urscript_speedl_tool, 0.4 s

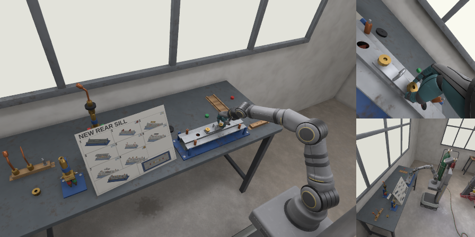R 299 864 913, 0 100 0, -46 0 89, 16, tips 13 20 105, 12 59 106, 6 38 59. Base. Camera 960, 4 67 74, 100 -7 0

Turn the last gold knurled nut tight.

speedl(in_tool([0.000, 0.000, 0.000, 0.00, 0.00, 0.00]), a=5)
rq_move(235)
set_thumb([-0.032, 0.020, 0.000])
set_index([0.034, -0.020, 0.000])
set_middle([0.000, 0.000, 0.000])
set_base([0.000, 0.000, 0.000])
